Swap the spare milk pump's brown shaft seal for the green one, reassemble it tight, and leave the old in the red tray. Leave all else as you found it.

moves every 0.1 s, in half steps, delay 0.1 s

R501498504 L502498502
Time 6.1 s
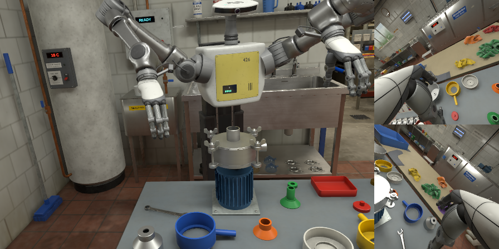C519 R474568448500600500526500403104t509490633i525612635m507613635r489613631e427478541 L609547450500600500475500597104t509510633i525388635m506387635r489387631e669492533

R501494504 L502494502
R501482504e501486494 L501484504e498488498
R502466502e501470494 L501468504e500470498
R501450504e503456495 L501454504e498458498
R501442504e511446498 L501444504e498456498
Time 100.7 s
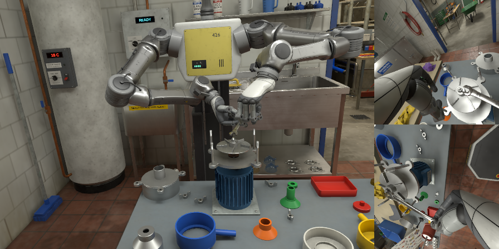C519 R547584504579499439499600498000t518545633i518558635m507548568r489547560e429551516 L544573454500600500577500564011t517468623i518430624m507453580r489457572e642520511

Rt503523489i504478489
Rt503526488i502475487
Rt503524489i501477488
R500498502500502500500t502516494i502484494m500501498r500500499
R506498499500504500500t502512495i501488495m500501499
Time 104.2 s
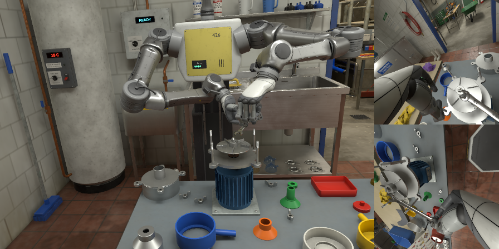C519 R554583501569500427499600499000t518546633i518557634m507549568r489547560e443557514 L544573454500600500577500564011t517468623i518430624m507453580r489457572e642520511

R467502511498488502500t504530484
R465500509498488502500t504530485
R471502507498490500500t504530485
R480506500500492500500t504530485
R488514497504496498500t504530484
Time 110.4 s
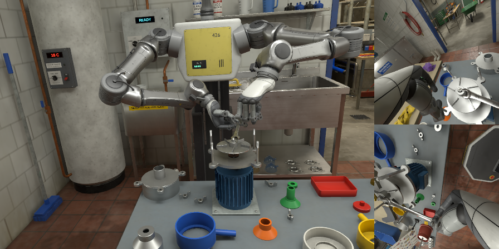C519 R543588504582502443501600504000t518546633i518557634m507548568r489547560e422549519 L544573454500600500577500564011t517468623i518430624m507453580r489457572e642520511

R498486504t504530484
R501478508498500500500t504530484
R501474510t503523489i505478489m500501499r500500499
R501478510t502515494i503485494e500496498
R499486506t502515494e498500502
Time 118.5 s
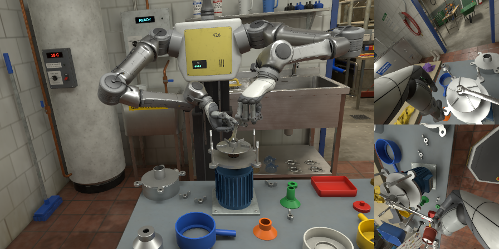C519 R540589500580500441499600500000t518546633i518557634m507549568r489547560e419549520 L544573454500600500579500562012t516469623i518429624m507453580r489457572e642519511

R447500497500470500500t505531484 L493458515510560503500
R443500493500466500500t505531484 L492450517513568505500
R441500490500464500500t505531484 L490448517515572505500
R440500486500464500500t505531484 L490448517514574503500
R442498481500462500500t505531484 L490450519514570501500
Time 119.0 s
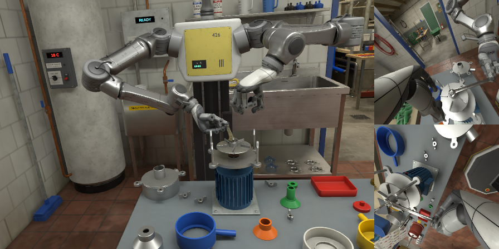C519 R529589501593501464499600500000t518545633i518556634m507549568r489547560e403534525 L543563458499600509599499516012t516469623i518429624m506453580r489457572e639510507

R446498479500462500500t505531484 L492460517512556499500
R450496477498462500500t505531484 L495472513508538499500
R458496476498466500500t505531484 L499488508506520499500
R463498475500468500500t505531484
R470498477500472500500t505531484 L502498504
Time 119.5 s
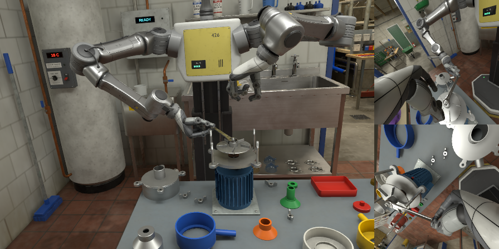C519 R516589497600501496499600499000t518546633i518556634m507549568r489547560e397518527 L541555461504599517597500474012t516469623i518429624m506453580r489457572e628510500

R474496480500478500500t505531484
R485496489500488500500t505531484
R490496501t505531484
R491496509t505531484
R487494515t504524489i504480491r500500499
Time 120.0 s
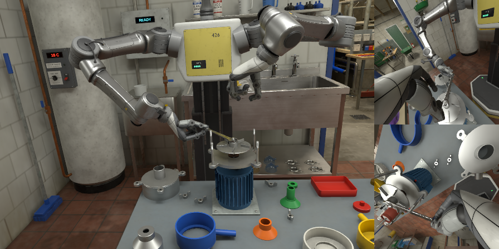C519 R510589494599500512500600500000t518546633i518556634m507549568r489547560e398513526 L542555461504598517596500474012t516469623i518429624m506453580r489457572e628510500

R486494519t503517493i502488495m500500499
R484490520t503513495i502491497
R484478518
R487468513i502490496
R491464509
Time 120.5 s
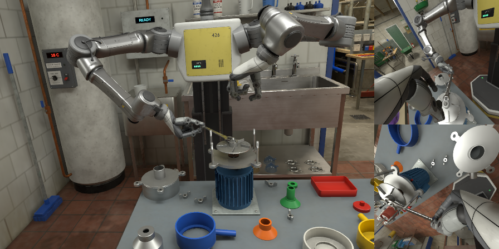C519 R506586498599501512499600500000t518545634i519557634m507549567r489547559e394511529 L542555461504598517596500474012t516469623i518429624m506453580r489457572e628510500

R499466506t503518492i502486494m500499501r500500501
R511470505498504500500t503516493i502487495
R528472503498514500500t503519492i502484494
R553464503498528498500t503514495i501489496
R575454503498538498500
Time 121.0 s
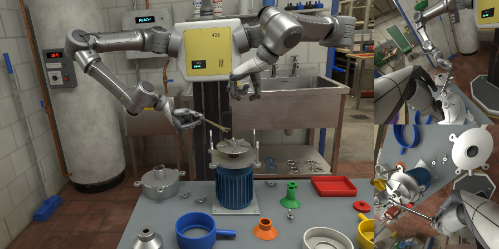C519 R508579499600501508499600499000t518545633i518557634m507548568r489547560e393505531 L542555461505598517596500474012t516469623i518429624m507453580r489457572e628510500

R588448498498546498500t503516493i502488495
R593450489498548498500t504520491i503485493e555516447
R594458473498550498500t504523490i504482492
R591466459498550500500t504526488i504479490
R586474450498548500500t505529486i505476488
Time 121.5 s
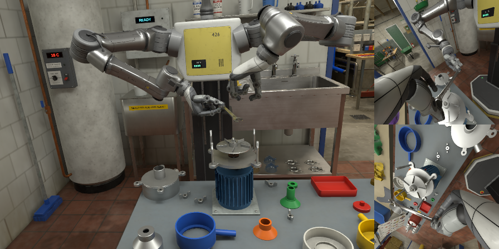C519 R529567494595500470500600498000t518545633i518557634m507548568r489547560e404507520 L542554461505598517596500474012t516469623i518429624m506453580r489457572e628509500

R579478448498544498500t505532483i506473485e608520435
R562484460498534498500t505531484e586522456
R540488474498524500500t505531484
R519490488t505531484i506473486
Rt505531484
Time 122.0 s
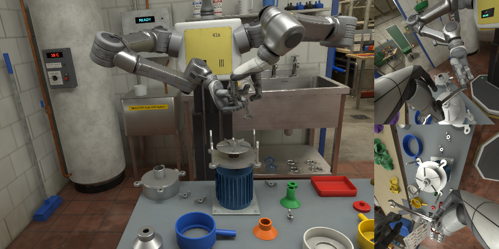C519 R546562482581499441499600497000t518546633i518557634m507548568r489547560e427510506 L542555461504598517596500474012t516469623i518429624m506453580r489457572e628509500

Rt505531484
Rt505531484
Rt505531484
Rt505531484
Rt505531484
Rt505531484 L502504504498496498500
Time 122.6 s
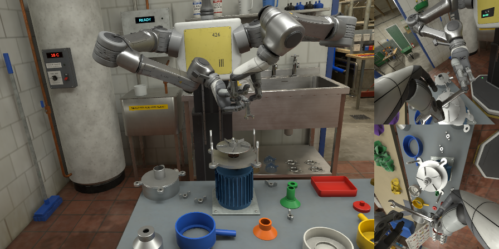C519 R546562481580499440499600497000t518546633i518557634m507548568r489547560e428510506 L542555461504598517596500474012t516469623i518429624m506453580r489457572e628509500

Rt505531484 L506512503498490498500
Rt505531484 L508520503500486500500
Rt505531484 L510524503500486500500
Rt505531484 L506526501498490500500
R498498502t505531484 L500526502
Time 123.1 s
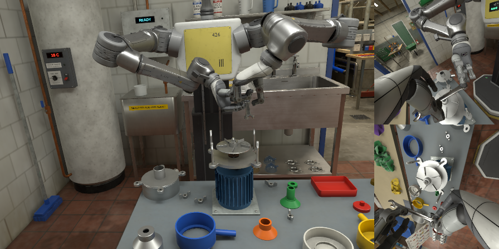C519 R546562481580499440499600497000t518546633i518557634m507548568r489547560e428510506 L544559461504598517598499483012t516469623i518429624m506453580r489457572e631511502

Rt505531484 L498522502
Rt505531484 L498514504
Rt505531484
Rt505531484
Rt505531484
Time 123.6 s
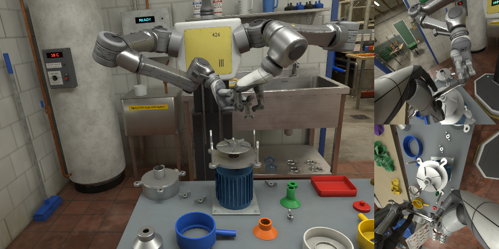C519 R546562481580499440499600497000t518546633i518557634m507548568r489547560e428510506 L544564461503599517599500484012t516469623i518429624m506453580r489457572e632514503

Rt505531484 L498498502
Rt505531484
Rt505531484
Rt504531484
Rt504531484
Rt504531484 L496498502
Rt504531484
Rt504531484
Rt504531484
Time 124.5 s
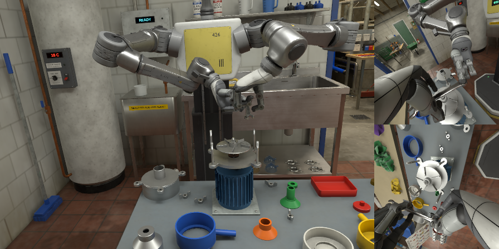C519 R546562481580499440499600497000t518546633i518557634m507548568r489547560e428510506 L544564461503599517599500484012t516469623i518429624m506453580r489457572e632514503

Rt504531483 Lt501496500i500504500
Rt504531483 Lt501494500i500506500
Rt504531484
Rt504531484 Lt501494500i501506500
Rt504531484 Lt501494500i501506500
Rt504531484 Lt501494500i501506500
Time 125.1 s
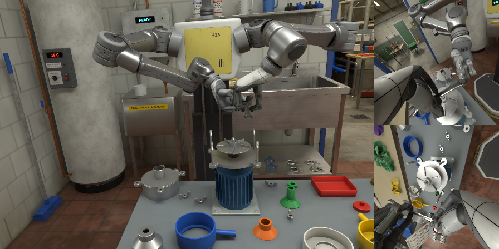C519 R546562481580499440499600497000t518546633i518557634m507548568r489547560e428510506 L544564461503599517599500484002t517463623i519435625m507453580r489457572e632514503

Rt504531484 Lt500497499i500503498r500500499
Rt504531484 Lt501495497i501506496m500500498r500499498
Rt504531484 Lt501492496i501508495m500500496r500500497
Rt504531484 Lt501492497r500500497
Rt504531484 Lt501492497m500500497r500500497
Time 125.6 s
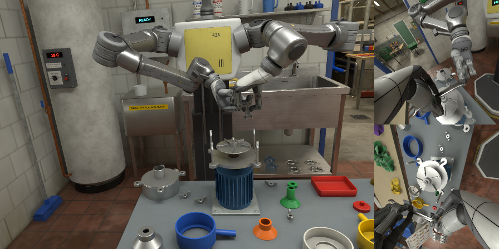C519 R546562481580499440499600497000t518546633i518557634m507548568r489547560e428510506 L544564461503599517599500484000t518461622i519437624m507453577r489457569e632514503

Rt504531484 Lt500493497m500500497r500500497
Rt504531484 Lt500496499i500504499m500500497r500500497
Rt504531484 Lm500500497r500500497
Rt504531484 Lm500499498r500499498
Rt502516493i503485494 Li501504498
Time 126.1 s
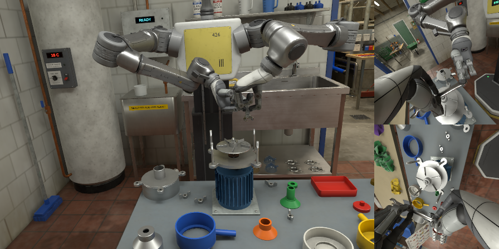C519 R546562481580499440499600497000t518546633i518557634m507548568r489547560e428510506 L544563461503599517599500484000t518461622i519438624m507453573r489456565e632514503

Rt500499500i500499500
Ri500501500
hold
Rt500501499
Ri500501500
Rt499496500i499505500m500500501
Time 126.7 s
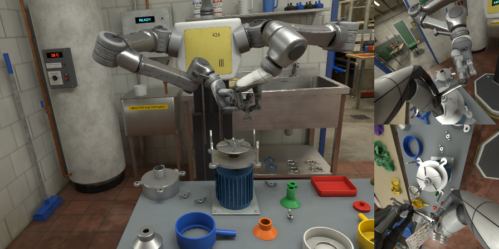C519 R546562481580499440499600497000t517543634i518559634m507548568r489547560e428510506 L544564461503599517599500484000t518461623i519438623m507452572r489456564e632514503

Rt498488500i498512500m500501504r500498505
Rt497485500i498515500m500499504
Rt499490501i499514501m500499508r500499506 Lt501494498
Ri500504501m500499505r500499506
Ri500497501m500501504
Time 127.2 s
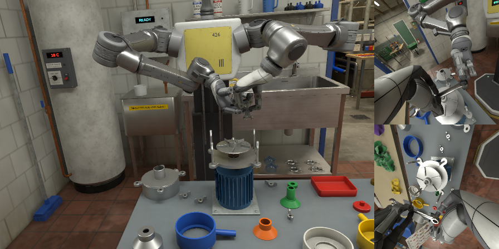C519 R546562481580499440499600497015t515530634i516575635m507548573r489545566e428510506 L544564461503599517599500484000t518460623i519438623m507452572r489456564e632514503

Rt500501500m500500502r500499504
Rm500500502
Rm500500502
Rm500500502
R495498507m500500502
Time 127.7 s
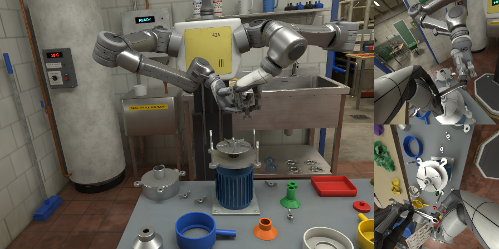C519 R546562481580499440499600497014t515530634i516572636m507547578r489544571e428510506 L544564461503599517599500484000t518460622i519438624m507452572r489456564e632514503

R487498511
R474498521
R461500532
R451498533502504498500
R446496525508510495500
